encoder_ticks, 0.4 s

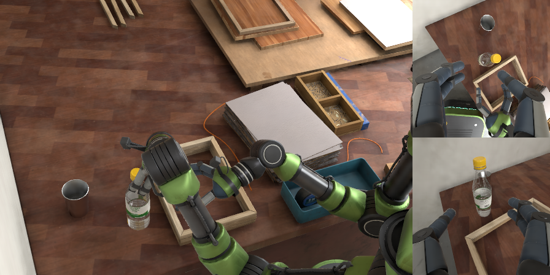R joints -9 -1 120 54 -69 58, 597 -38 171, 87 29 -40, 31 -95 0, 95, tips 0 -56 145, 12 56 147, -12 56 146. L joints -8 38 109 41 -101 127, 660 62 312, 41 -11 -91, 17 -97 20, 59, tips 0 39 146, 12 -38 147, -12 -38 147. Torso joints 164. Camera 242 817 1344, 23 -65 -72, -92 -39 6
1951,2033,3416,2659,1264,2705,95,0,-56,145,12,56,147,-12,56,146,1958,2483,3288,2514,896,3496,59,0,39,146,12,-38,147,-12,-38,147,164

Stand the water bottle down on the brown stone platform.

done
